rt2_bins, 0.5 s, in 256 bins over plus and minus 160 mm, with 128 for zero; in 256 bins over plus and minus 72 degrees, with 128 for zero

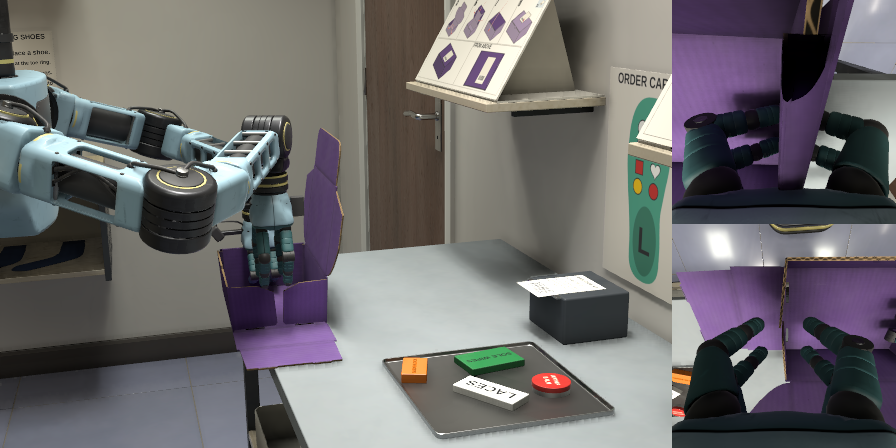R 466 -123 897, 0 0 -100, 4 100 0, 39, tips 19 -28 131, 19 27 131, -19 28 131, -19 -27 131. L 480 103 800, 0 0 -100, 1 100 0, 4, tips 19 12 106, 19 -8 105, -19 -9 105, -19 11 106. Base. Camera 241 -1521 1326, 22 94 -24, 97 -24 -3

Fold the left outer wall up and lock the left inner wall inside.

0 104 82 127 139 128 127 119 128 117 128 128 139 128 128 139 128 128 117 128 128 128 128 128 128 128 255 128 128 128 128 128 128 128 128 128 128 128 128 128 128 128
